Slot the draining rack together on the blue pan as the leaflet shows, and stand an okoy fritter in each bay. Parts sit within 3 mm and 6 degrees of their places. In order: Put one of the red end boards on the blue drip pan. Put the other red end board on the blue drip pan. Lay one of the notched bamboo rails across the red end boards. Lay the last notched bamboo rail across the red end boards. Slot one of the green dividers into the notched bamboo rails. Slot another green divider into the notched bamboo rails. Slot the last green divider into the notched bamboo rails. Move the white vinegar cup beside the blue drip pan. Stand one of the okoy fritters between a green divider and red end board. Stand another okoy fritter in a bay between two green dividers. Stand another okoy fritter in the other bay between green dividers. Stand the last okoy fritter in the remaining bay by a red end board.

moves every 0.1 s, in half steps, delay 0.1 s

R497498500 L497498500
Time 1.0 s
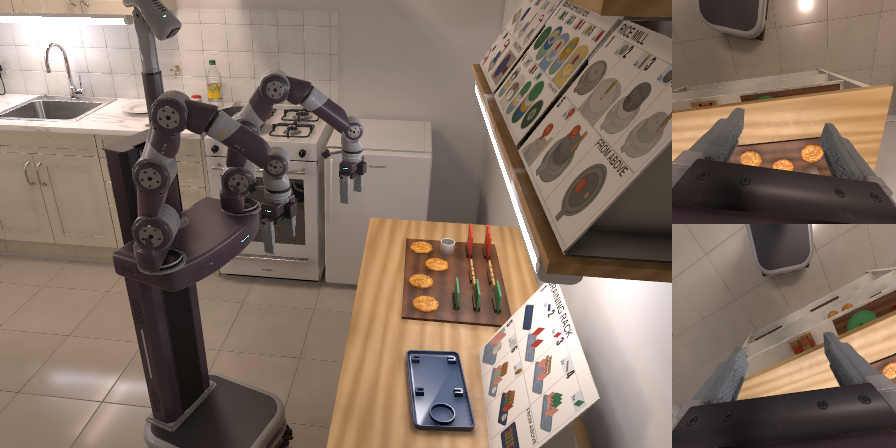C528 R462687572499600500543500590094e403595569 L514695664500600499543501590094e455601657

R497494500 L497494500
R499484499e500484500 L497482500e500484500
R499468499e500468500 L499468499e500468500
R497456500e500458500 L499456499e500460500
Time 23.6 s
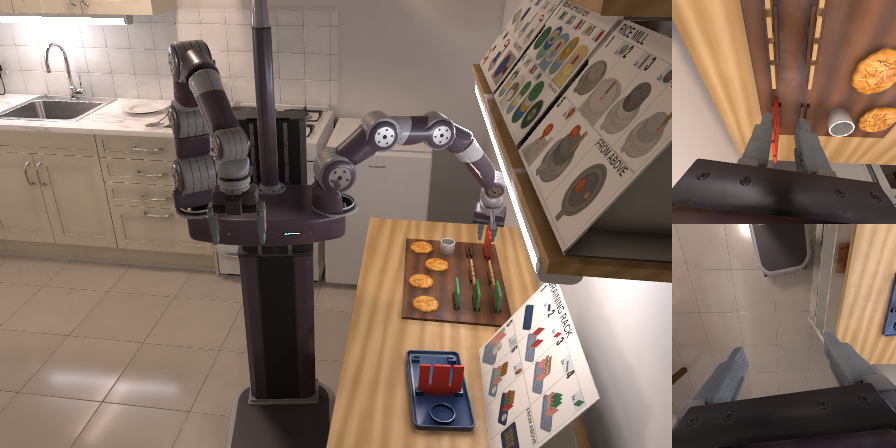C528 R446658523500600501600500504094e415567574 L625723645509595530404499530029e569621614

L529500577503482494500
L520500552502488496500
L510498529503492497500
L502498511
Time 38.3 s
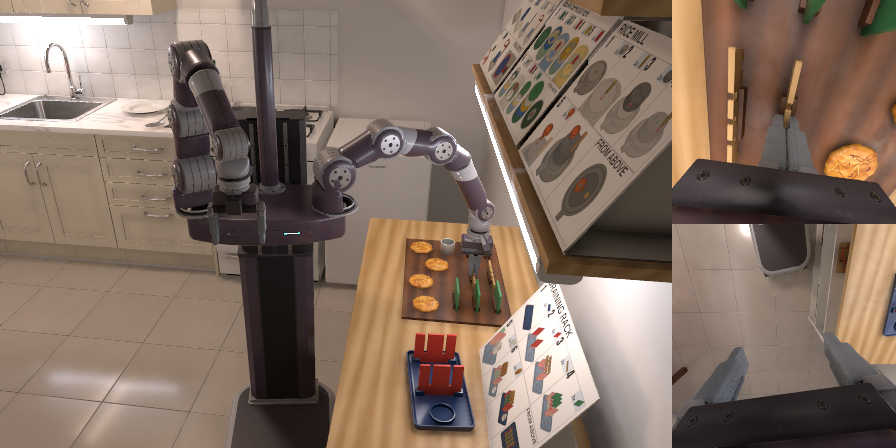C528 R446658523500600501600500504094e415567574 L612746626500600499401500513005e571632615

L497456500
L496442496
L493434490
L489434475
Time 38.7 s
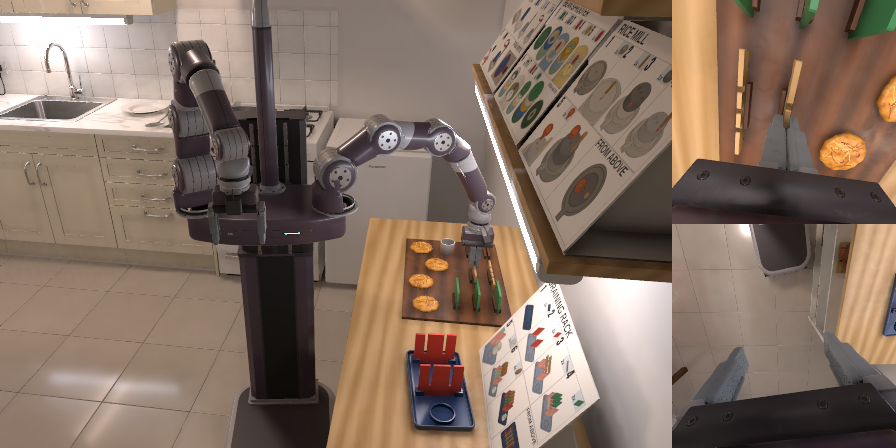C528 R446658523500600501600500504094e415567574 L612738626501600499401501513005e569624615

L483442454
L475456431
L468474413499498501500
L465486405
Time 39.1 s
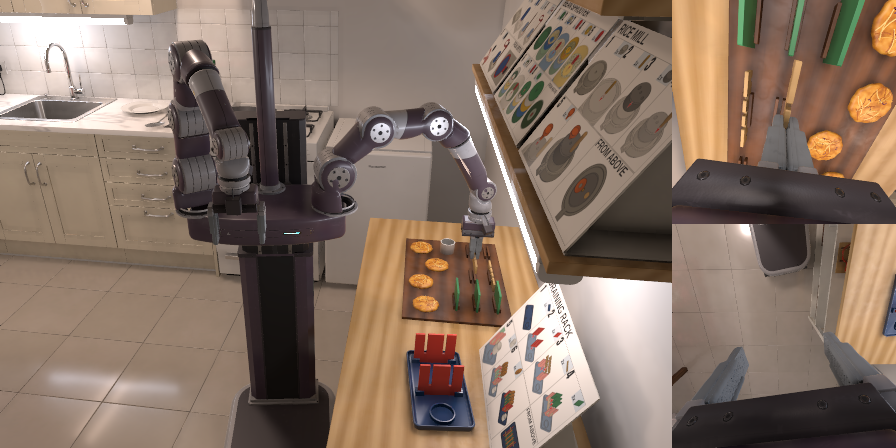C528 R446658523499600501600500504094e415567574 L609726619501600500401501513005e565612609

L464490400499498501500
L463492399
L461492400499498501500
L462492402499496501500
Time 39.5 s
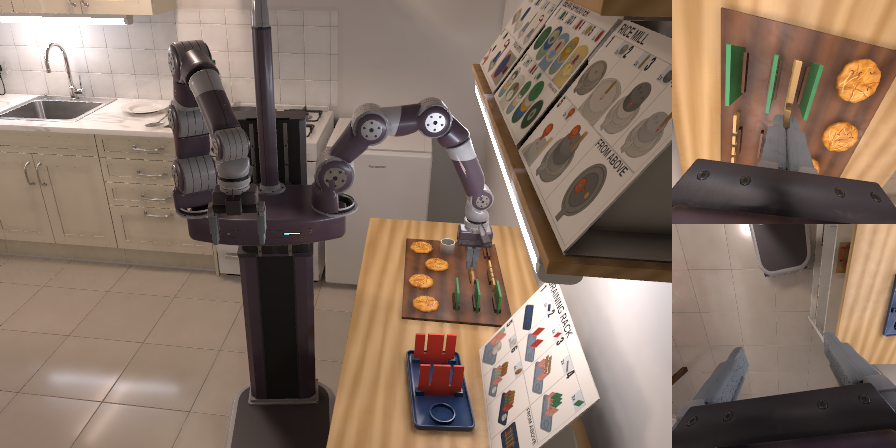C528 R446658523499600501600501504094e415567574 L601723595500600500401500511005e562606596

L464492400
L464490400499498501500
L463492399499498501500
L463492399
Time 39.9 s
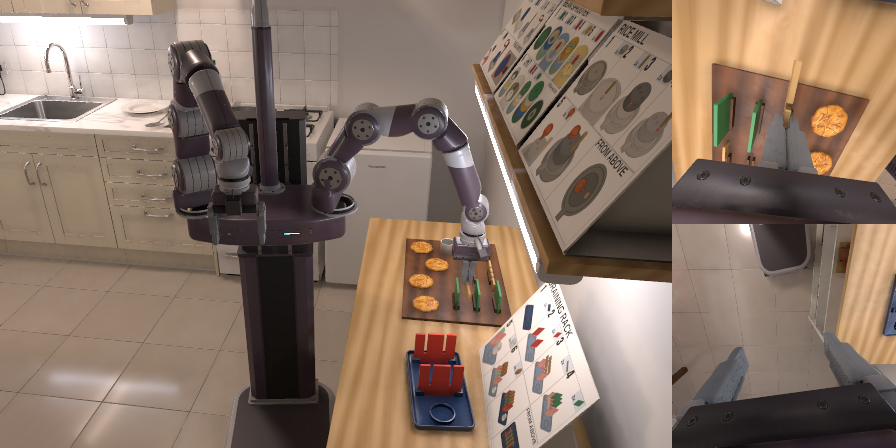C528 R446658523499600501600500504094e415567574 L593721574500600500400500509005e558603582

L462492402499498501500
L462492402499496501500
L464494400
L464496400497498500500
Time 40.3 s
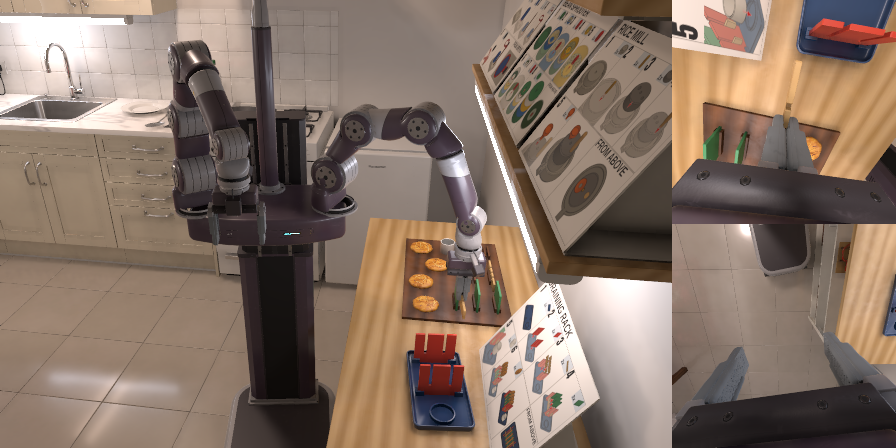C528 R446658523499600501600500504094e415567574 L584720552499600500400499507005e552602568

L464496400
L464496400499498501500
L462498402499496501500
L466502409
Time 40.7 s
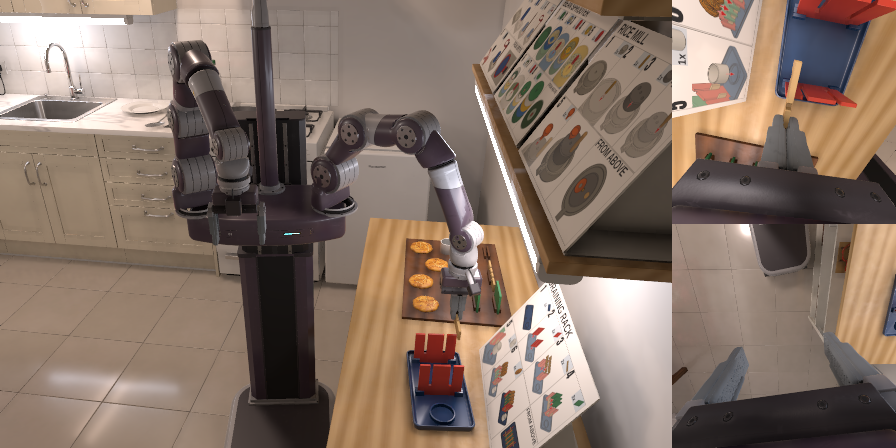C528 R446658523500600501600500504094e415567574 L577719530499600500400499506005e546604556

L471508423
L479512447
L489512470
L495510488499498499500
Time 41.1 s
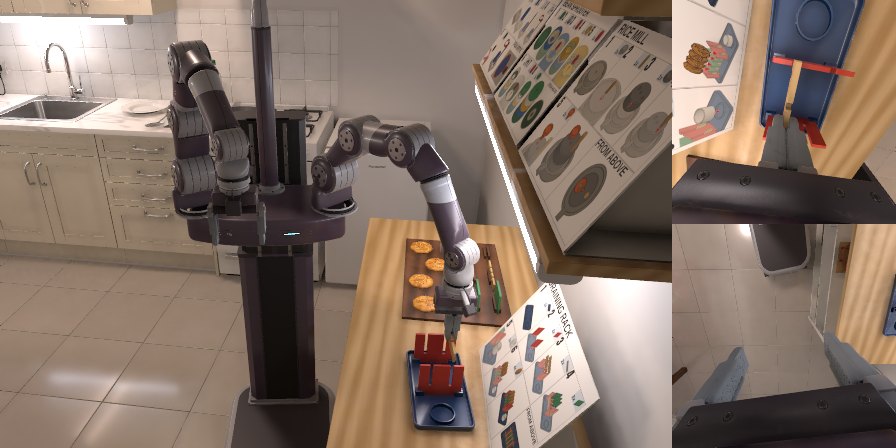C528 R446658523500600501600500504094e415567575 L571721515499600500400499505005e542608547

L496504498
hold
hold
hold
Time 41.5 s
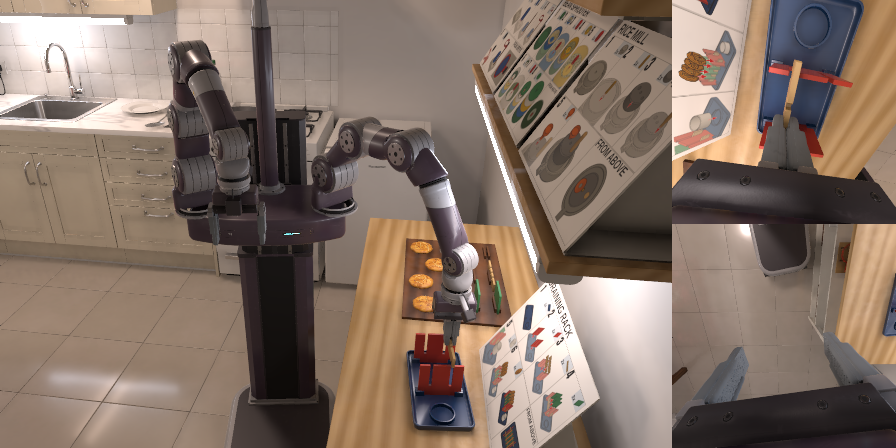C528 R446658523500600501600500504094e415567575 L570723512499600500400499504005e542610545

hold
L499498501
hold
L498498504
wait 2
L499496501
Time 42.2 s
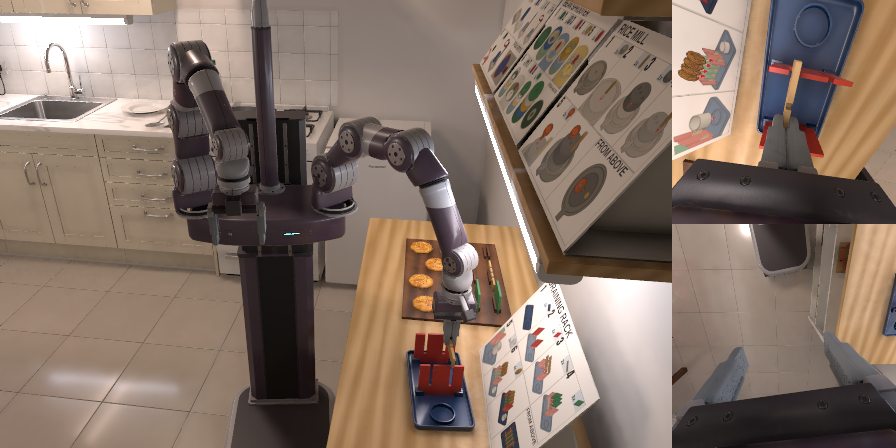C528 R446658523500600501600500504094e415567575 L570723512499600500400499504005e542610545

hold
L499500501
L499504501
L499508501
L499508501
L499508501
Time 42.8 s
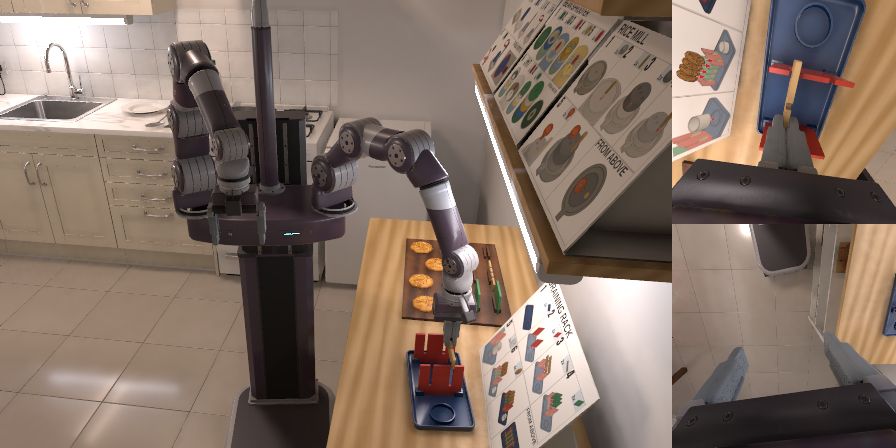C528 R446658523500600501600500504094e415567575 L570724512499600500400499504005e542611545

L499508501
L499508501
L497508503
L497508503
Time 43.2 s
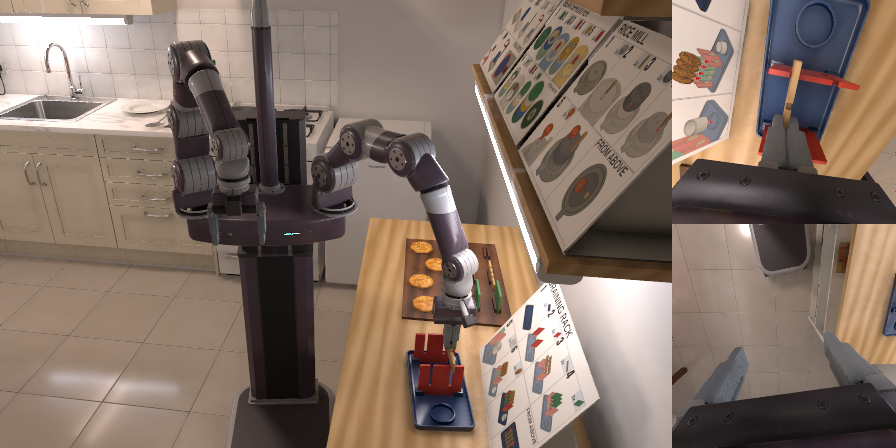C528 R446658523500600501600500504094e415567575 L570726512499600500400499504005e543613544

L499508501
L499508501
L499508501
L499508501
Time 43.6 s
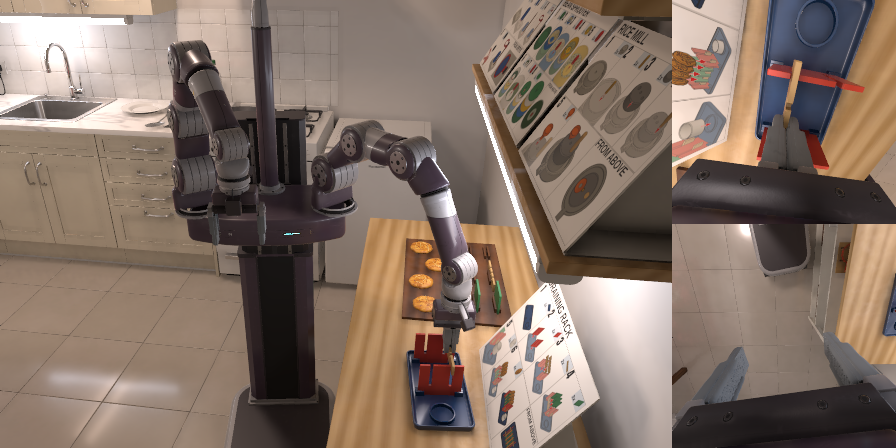C528 R446658523500600501600500504094e415567575 L570729512499600500400499504005e543614544

L499508501
L499508501
L497508503
L497508503
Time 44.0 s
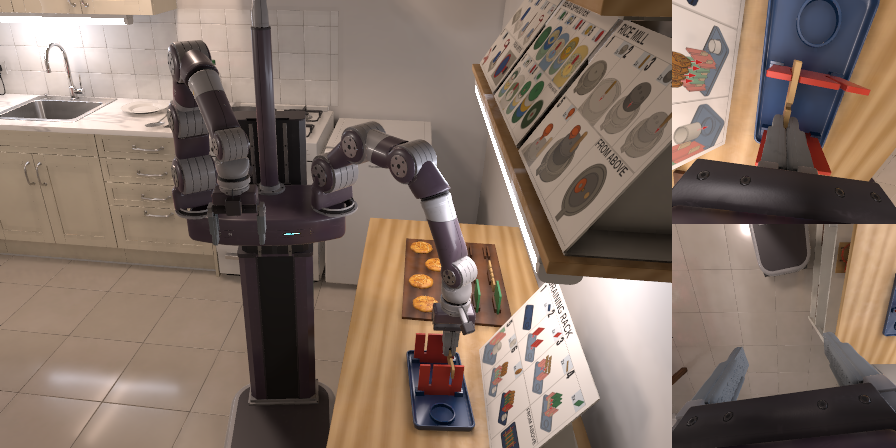C528 R446658523500600501600500504094e415567575 L570731512499600500400499504005e544616543

L499508501
L499508501
L499506501
L499508501
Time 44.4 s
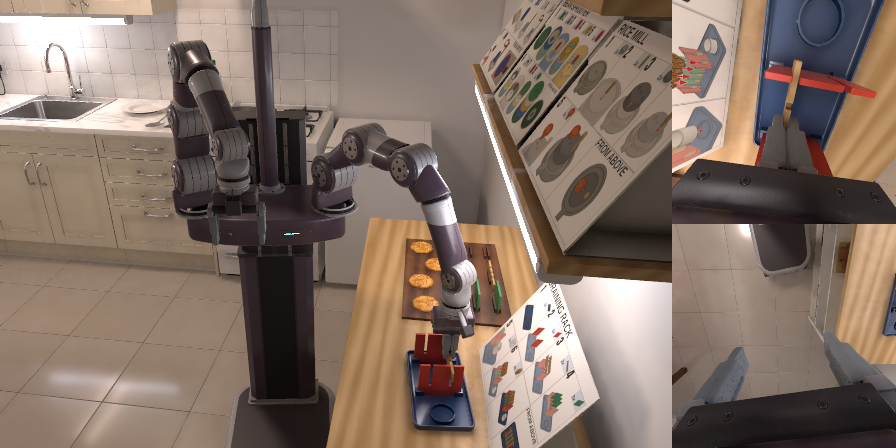C528 R446658523500600501600500504094e415567575 L570734512499600500400499504005e544618543

L499508501
L499508501
L497508500
L496508501
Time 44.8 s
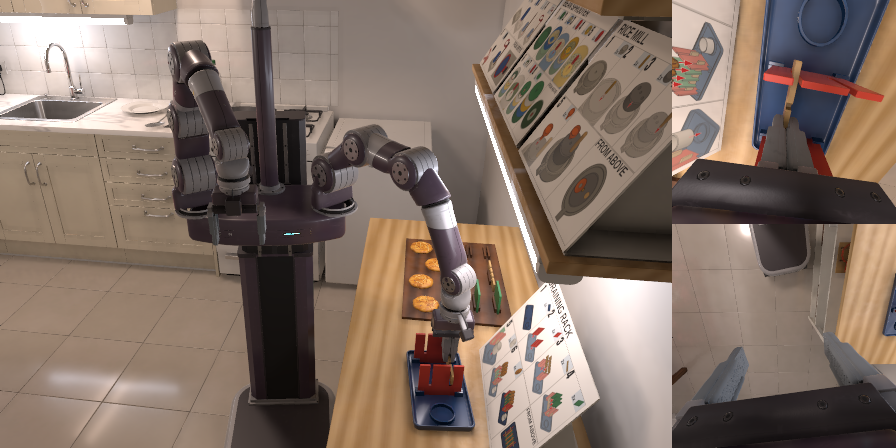C528 R446658523500600501600500504094e415567575 L570736512499600500400499504005e545620542

L497508503
L499508501
L499508501
L499508501
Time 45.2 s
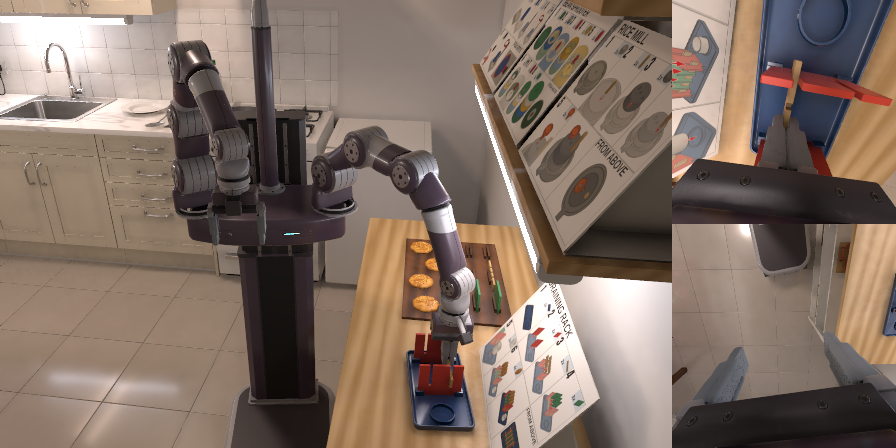C528 R446658523500600501600500504094e415567575 L570738512499600500400499504005e545622542

L499508501
L497508503
L497508503
L499508501
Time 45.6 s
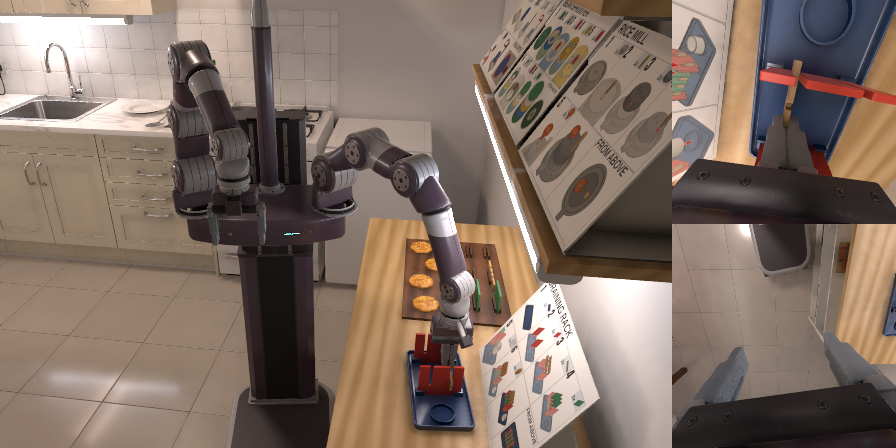C528 R446658523500600501600500504094e415567575 L570741512499600500400499504005e545624541

L499504501
L499498501
hold
hold
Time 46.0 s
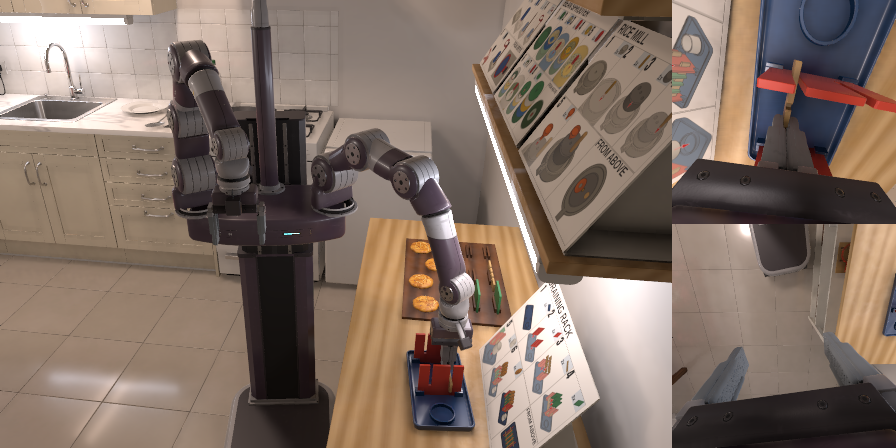C528 R446658523500600501600500504094e415567575 L570742512499600500400499504005e546625541

hold
hold
hold
L499498501500500500511
hold
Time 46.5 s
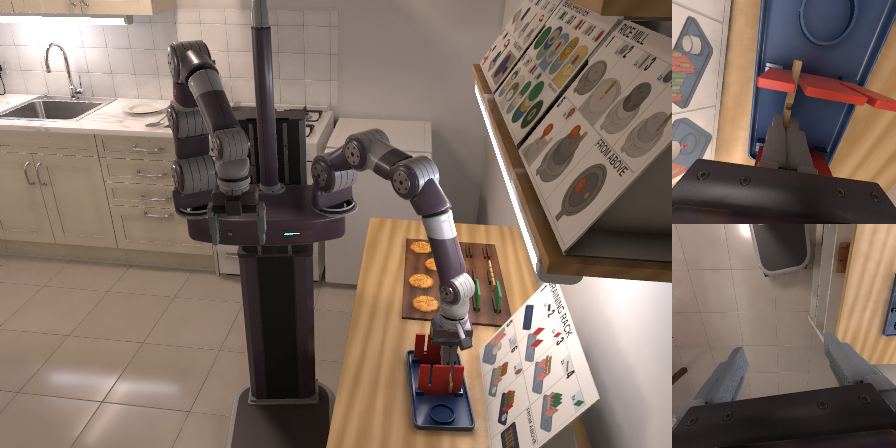C528 R446658523500600501600500504094e415567575 L570742512499600500400499504008e546625541

hold
L497490503
L497480503
L500464506
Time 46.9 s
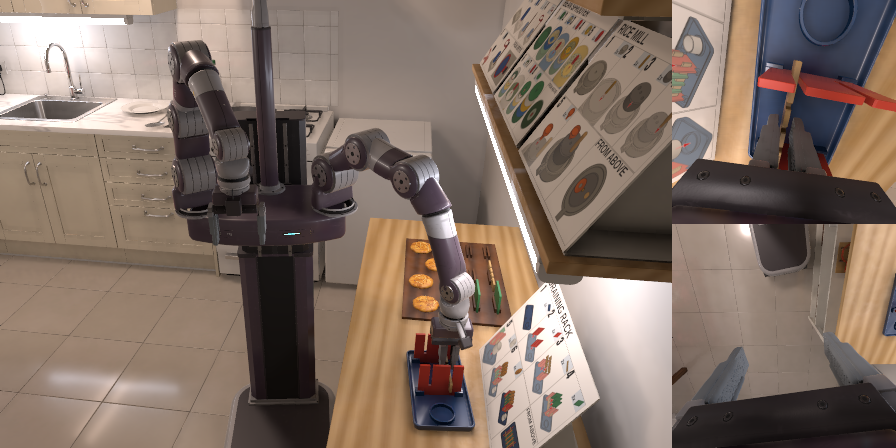C528 R446658523500600501600500504094e415567575 L570741512499600500400499504016e546625541

L501446510500500500514
L504440526
L510444547500502500500
L519458572
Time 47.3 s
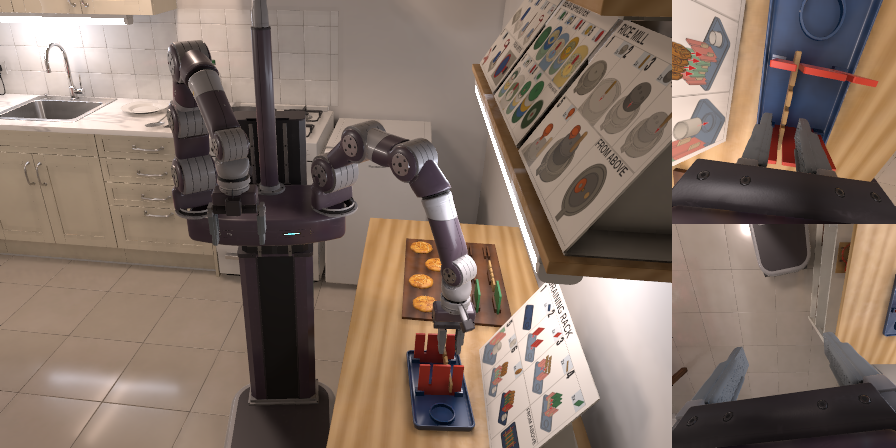C528 R446658523500600501600500504094e415567575 L571730516500600499400500504030e545616545

L526476592
L529492603501502501500
L529500606
L530504608501504499500
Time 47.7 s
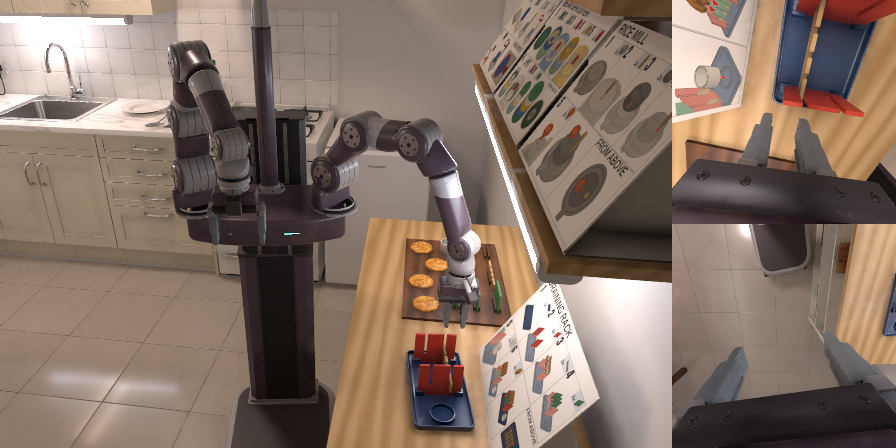C528 R446658523500600501600500504094e415567574 L578726535499600499400499506030e549608556

L530504608
L528506609
L530506608503502500500
L530506608503504500500
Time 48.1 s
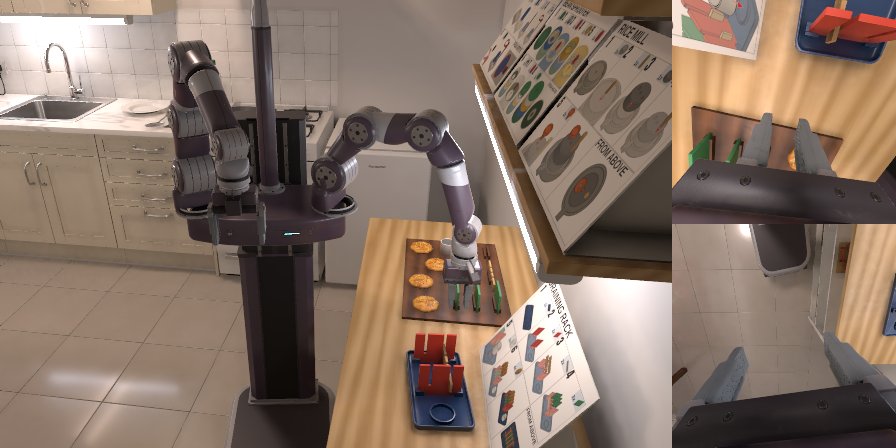C528 R446658523500600501600500504094e415567574 L585727558500600499400500507030e555606570

L530508608
L530508608501502499500
L530506608501502499500
L531506606501502499500
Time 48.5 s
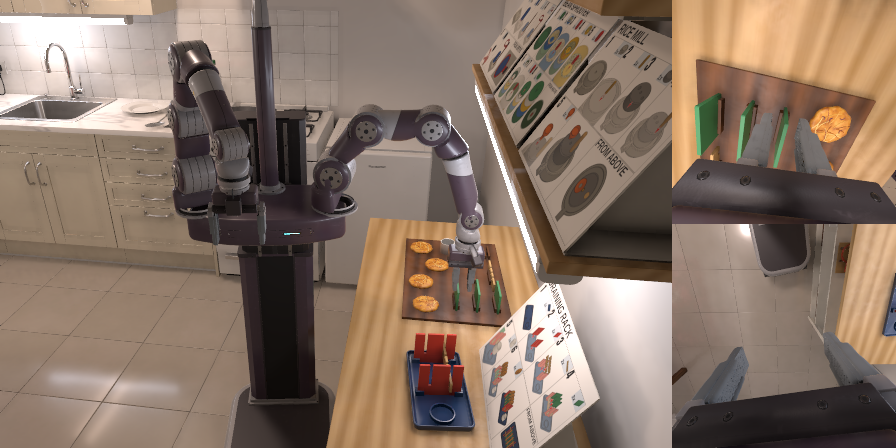C528 R446658523500600501600500504094e415567574 L591729578500600499400500509030e561608585

L534506604501502499500
L543508598501502499500
L555512591503502500500
L568518579503502500500
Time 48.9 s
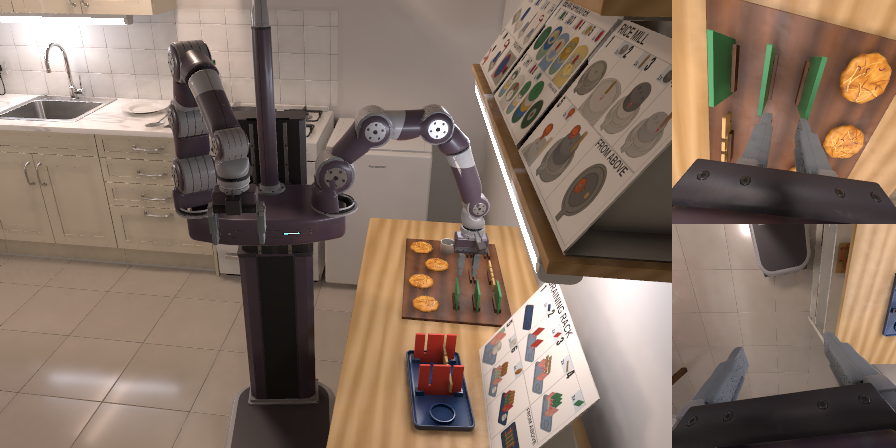C528 R446658523500600501600500504094e415567574 L602731603500600498401500511030e565612600

L577524570501502499500
L579530566503502497500
L576530563503502497500
L560524551
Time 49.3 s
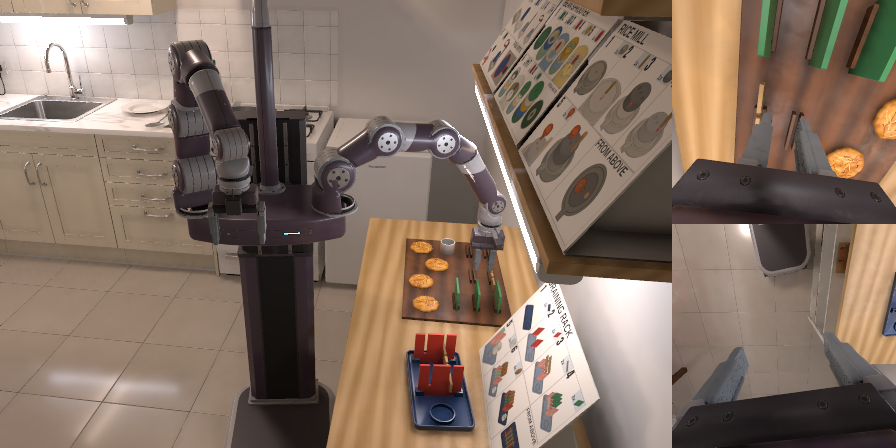C528 R446658523500600501600500504094e415567574 L618737618499600499401499513030e571625609

L541516536
L523508520
hold
L500500500
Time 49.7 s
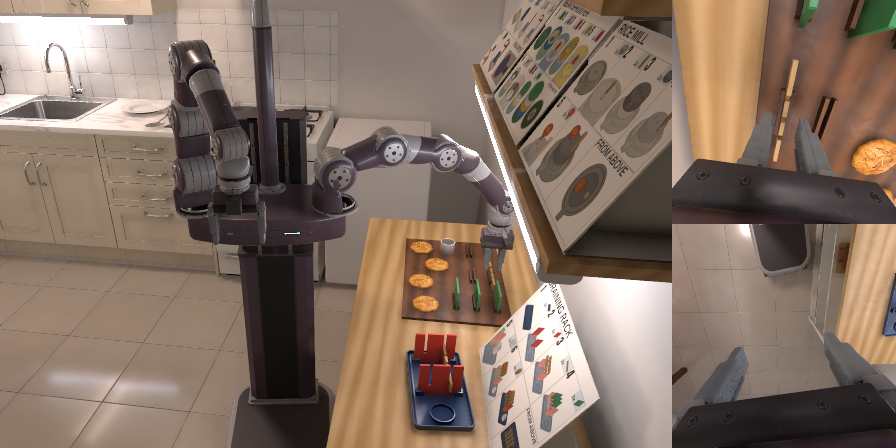C528 R446658523500600501600500504094e415567575 L626740624500600499401500513030e574637613

hold
hold
L499498501500502500500
L499500501
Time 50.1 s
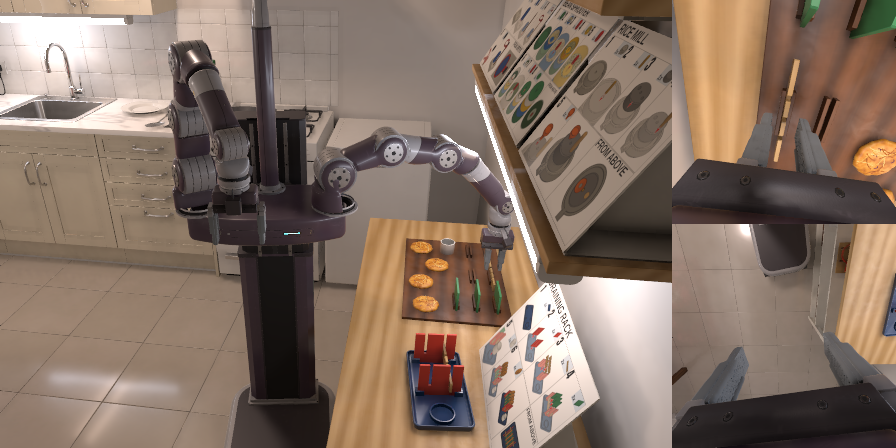C528 R446658523500600501600500504094e415567574 L627740624500600499401500514030e574637613

L499504499
L499510499
L499518499
L499524499
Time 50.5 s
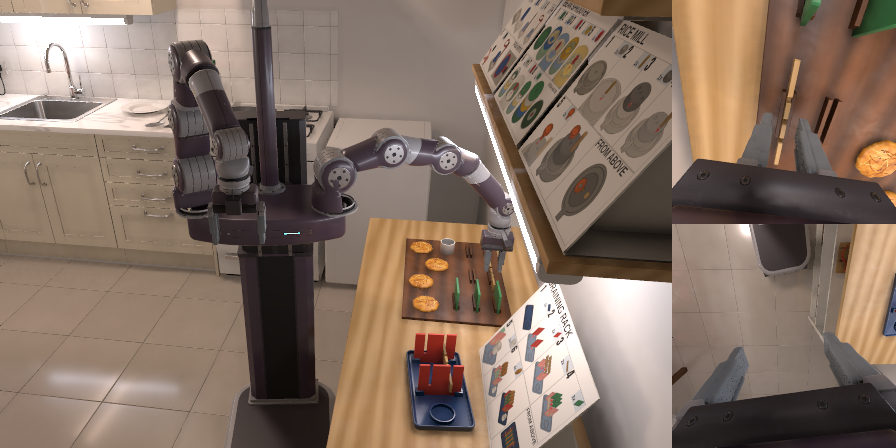C528 R446658523500600501600500504094e415567574 L627742624500600499401500514030e575638613

L499520499
L497512500
L497504500
hold
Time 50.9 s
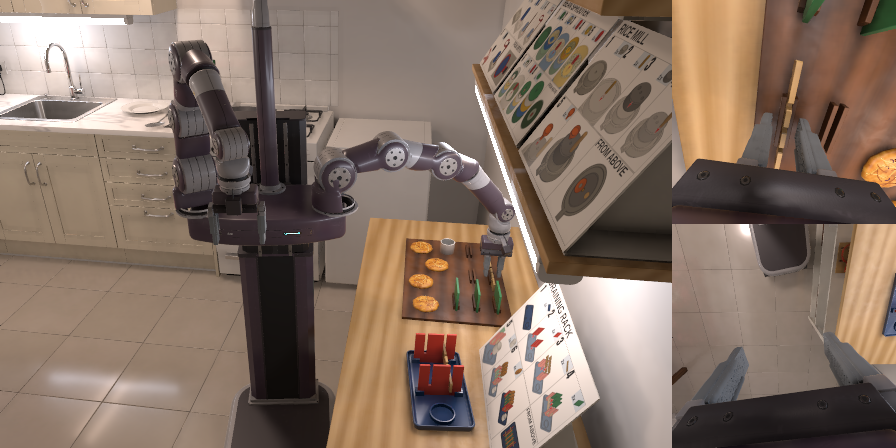C528 R446658523500600501600500504094e415567575 L627747624500600499401500514030e575643613

L499498499500500497470
hold
L499498501500500500500
hold
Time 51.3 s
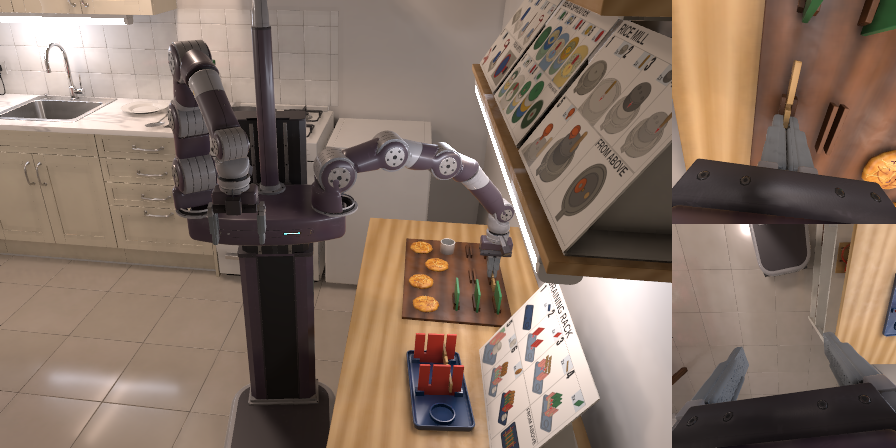C528 R446658523500600501600500504094e415567575 L627747624501600499401501514005e575642613

hold
L499492499
L499484499
L497468500
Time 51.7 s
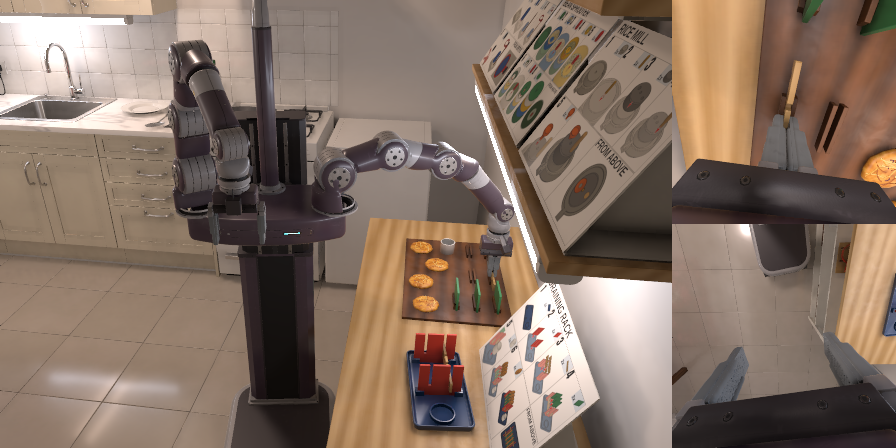C528 R446658523500600501600500504094e415567574 L627746624501600499401501514005e575642613

L497452500
L488440495
L475434490
L454436482
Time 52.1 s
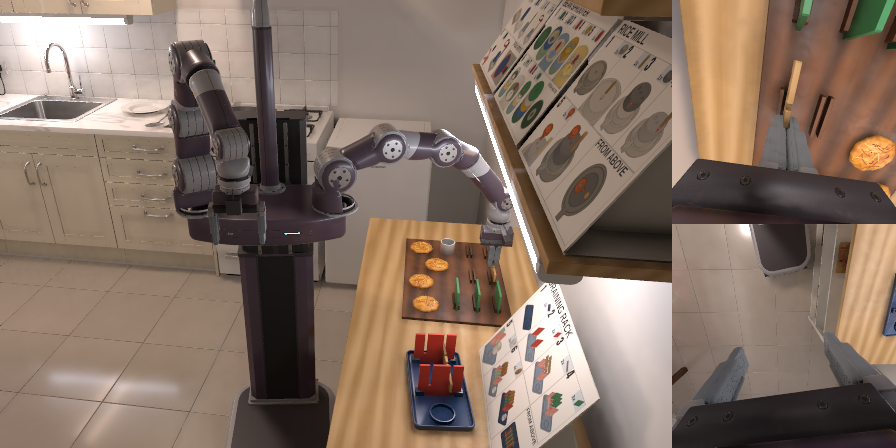C528 R446658523499600501600500504094e415567574 L625735623502600500401502514005e574633613

L432444472
L415460466500498503500
L403478461
L399490457
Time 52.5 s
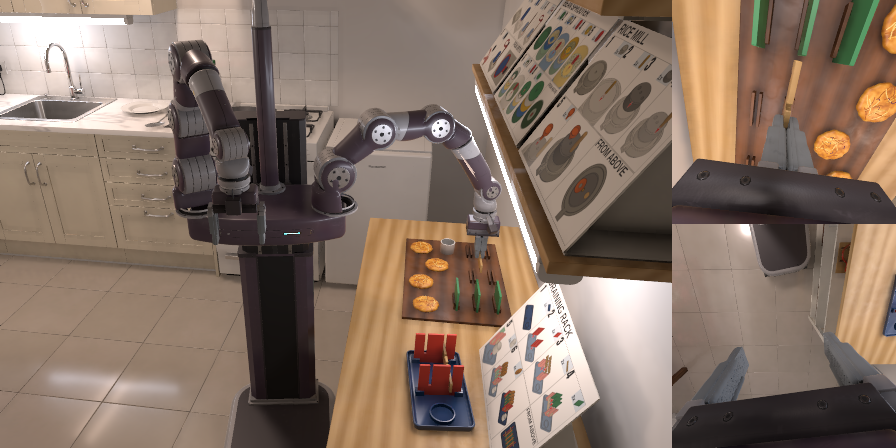C528 R446658523499600501600500504094e415567574 L610725618502600500401502513005e567614610

L400494455497498503500
L409494444
L424494431500498503500
L441494416500498503500
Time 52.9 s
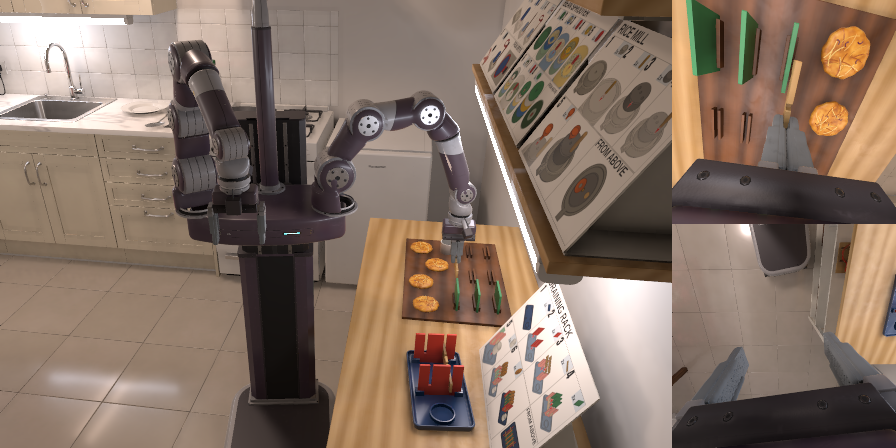C528 R446658523499600501600501504094e415567574 L591723607501600500401501512005e559604605

L455492403499498501500
L464492398499498501500
L467492395499498501500
L466492393497496500500
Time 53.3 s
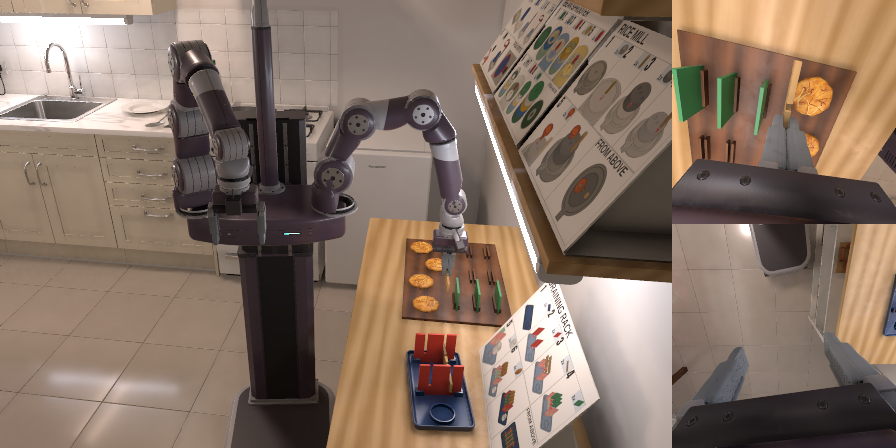C528 R446658523499600501600500504094e415567574 L581722586501600500401500510005e555600591

L464492395
L466492396499498501500
L466492396
L467494395497498503500
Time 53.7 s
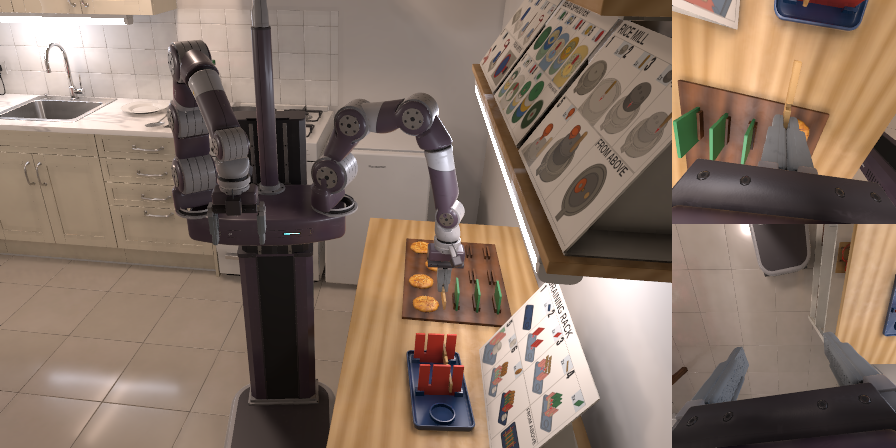C528 R446658523500600501600500504094e415567574 L574720563501600501400501508005e550598576

L467494395
L466496393497498500500
L466498393497496500500
L466498396
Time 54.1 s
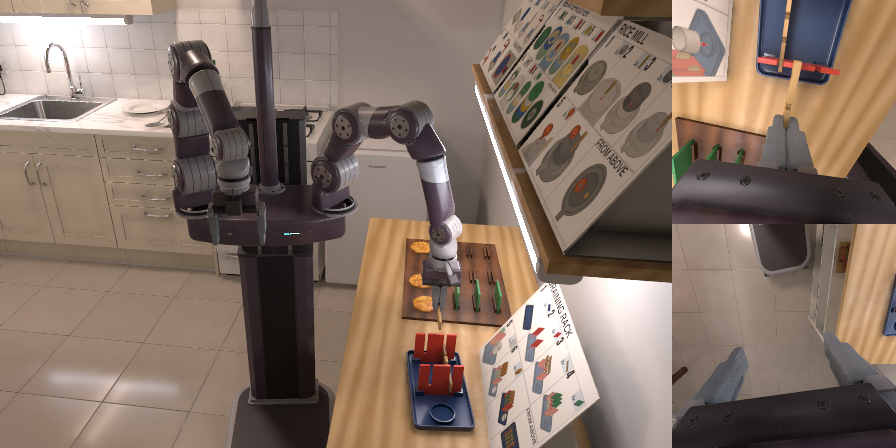C528 R446658523499600501600500504094e415567574 L567720540500600500400500507005e543599562

L466496396499498501500
L469500404499498501500
L472508418
L480512442
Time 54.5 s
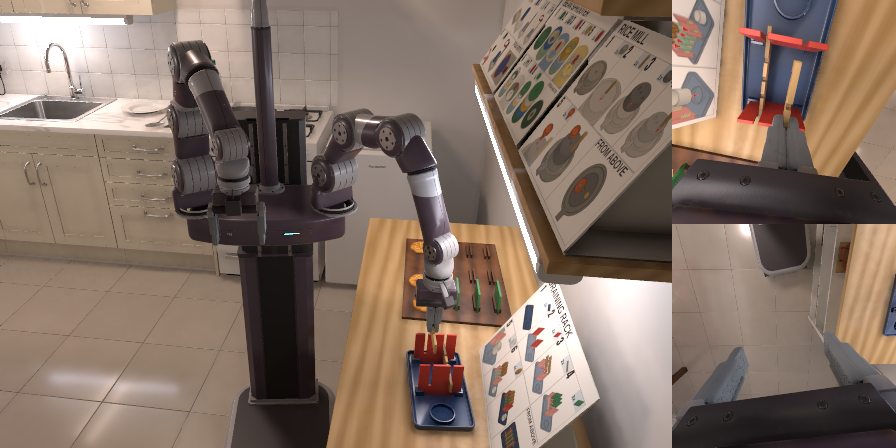C528 R446658523500600501600500504094e415567574 L560720519500600500400500505005e537602549

L487512468
L494508487
hold
hold
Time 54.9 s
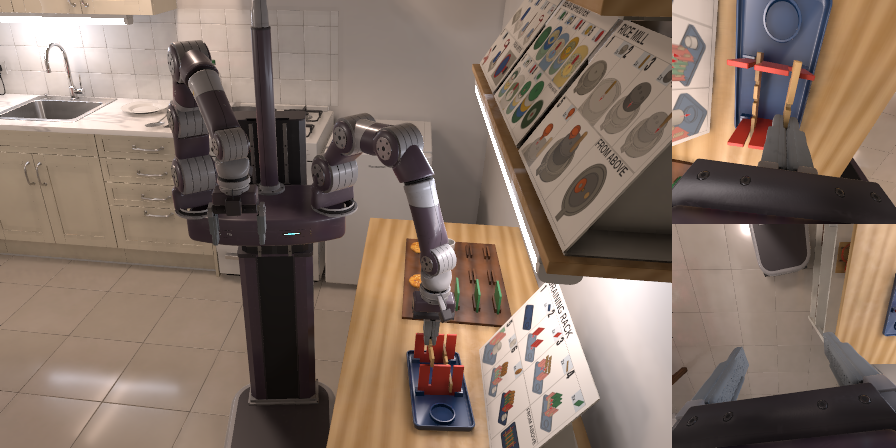C528 R446658523500600501600500504094e415567575 L558723512499600500400500505005e536606544

L499498501500498500500
hold
hold
hold
L498502504
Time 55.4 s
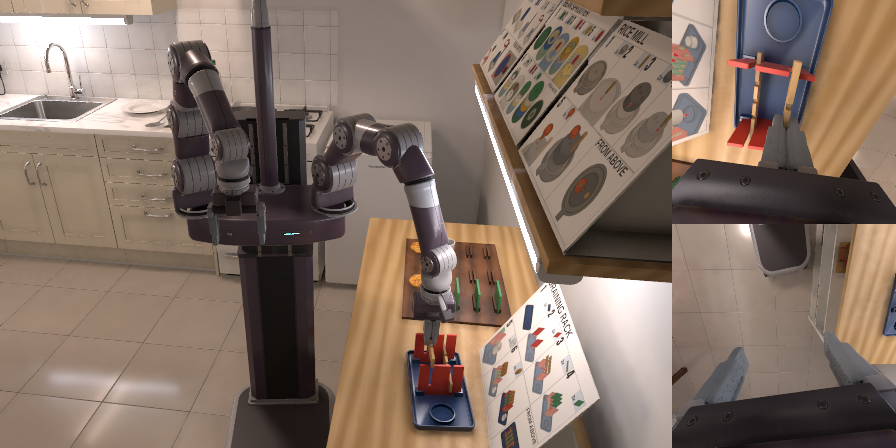C528 R446658523500600501600500504094e415567575 L558723512499600500400499504005e536607544

L498506504
L499508501499500499500
L499508501
L499508501
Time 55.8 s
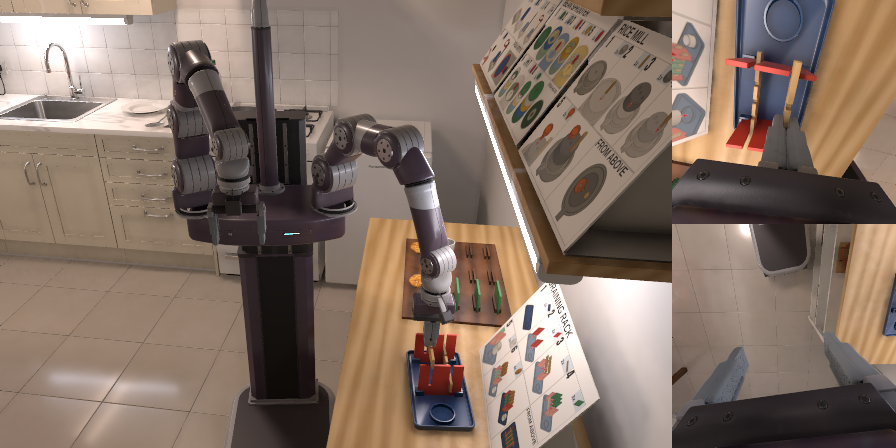C528 R446658523500600501600500504094e415567575 L558725512500600499400500504005e536608544

L499508501
L499508501
L499508501
L499508501
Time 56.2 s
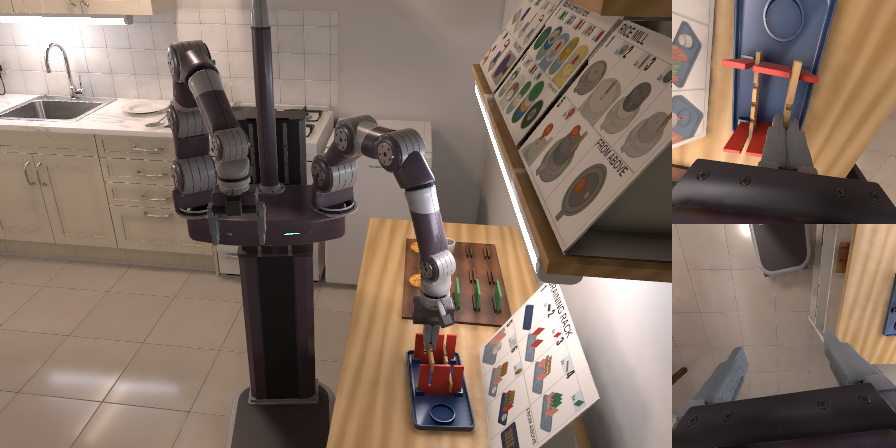C528 R446658523500600501600500504094e415567575 L558727512500600499400500504005e537609543

L499508501
L497508503
L497508503
L499508501
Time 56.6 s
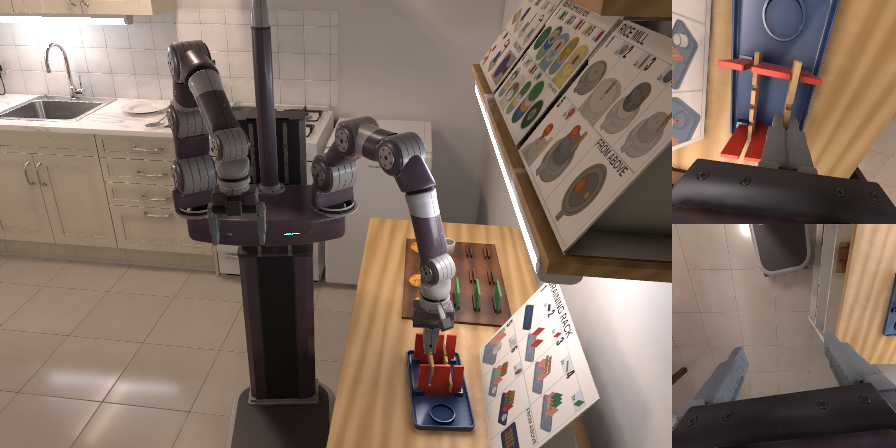C528 R446658523500600501600500504094e415567575 L558729512500600499400500504005e537611542

L499508501
L499508501
L497508503
L499508501
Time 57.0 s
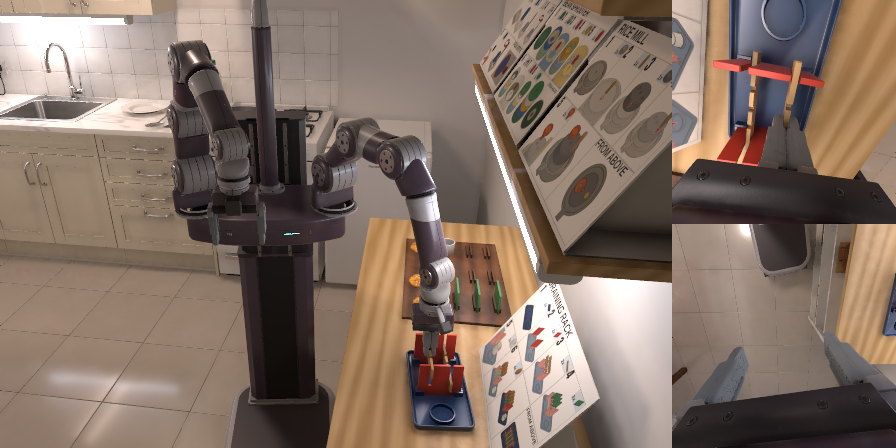C528 R446658523500600501600500504094e415567575 L558732512500600499400500504005e538613542

L499508501
L499508501
L497508503
L497508503
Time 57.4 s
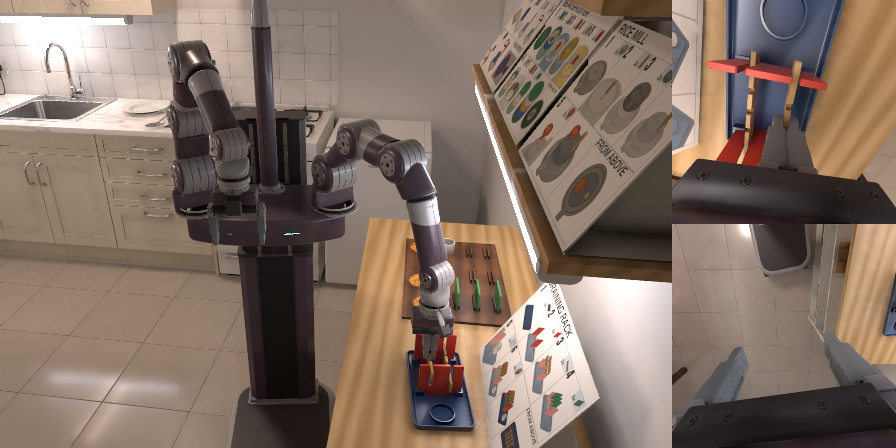C528 R446658523500600501600500504094e415567575 L558734512500600499400500504005e538615541

L499508501
L499508501
L499508501
L499508501
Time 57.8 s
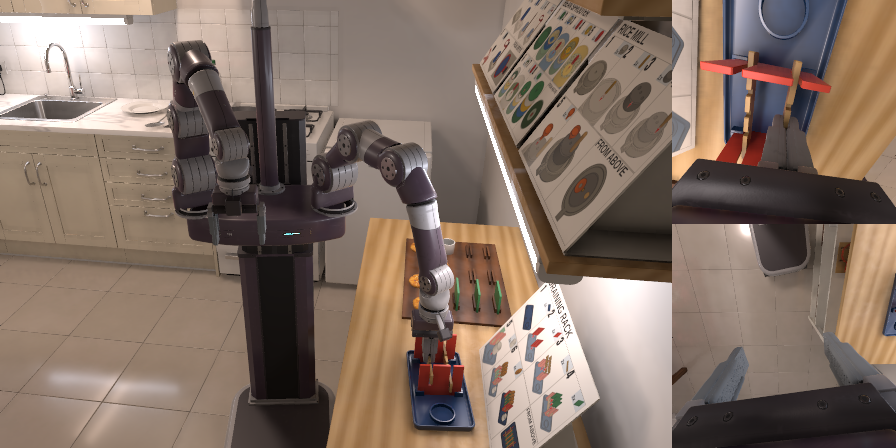C528 R446658523500600501600500504094e415567575 L558737512500600499400500504005e539617540

L499508501
L499508501
L497508503
L497508503
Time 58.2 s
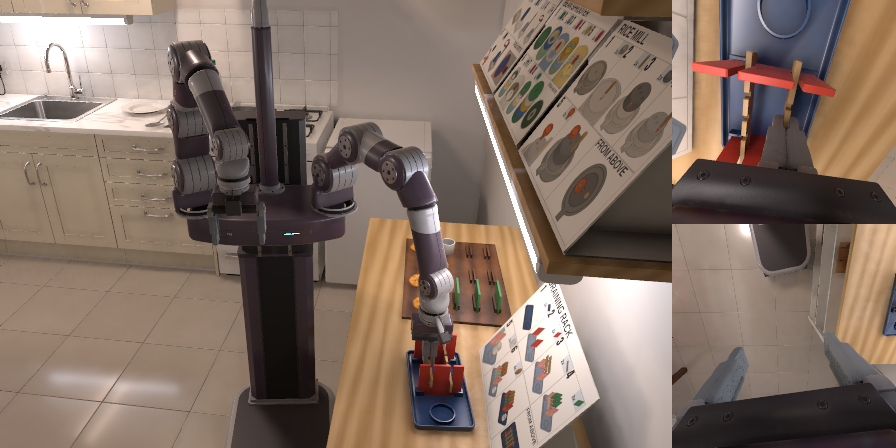C528 R446658523500600501600500504094e415567575 L558739512500600499400500504005e539619540

L499508501
L499508501
L499508501
L499506501
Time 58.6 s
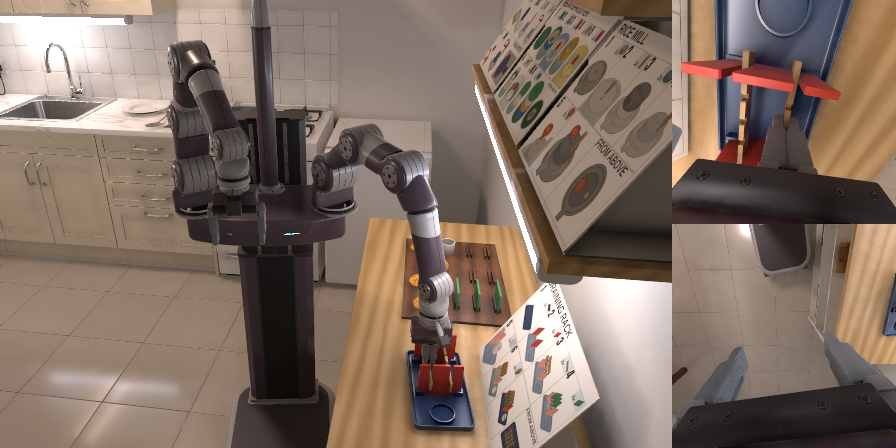C528 R446658523500600501600500504094e415567575 L558741512500600499400500504005e539621539

L499504501
L499498501
hold
L499498501
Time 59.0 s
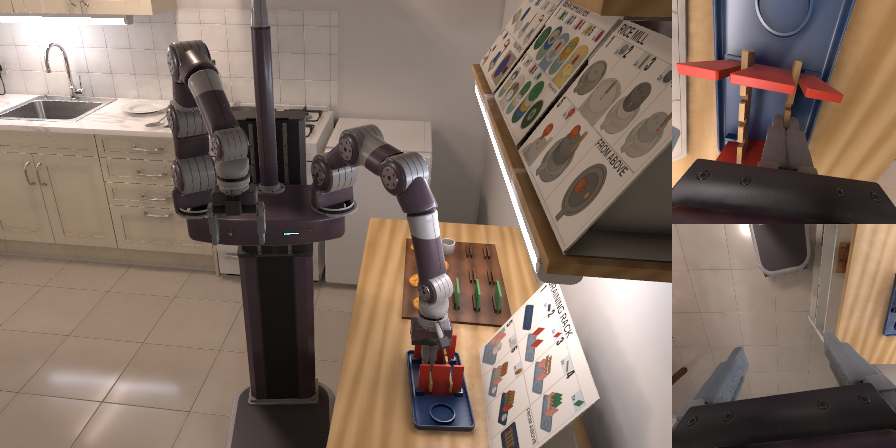C528 R446658523500600501600500504094e415567574 L558742512500600500400500504005e539622539

hold
hold
hold
L499498501500500500511
hold
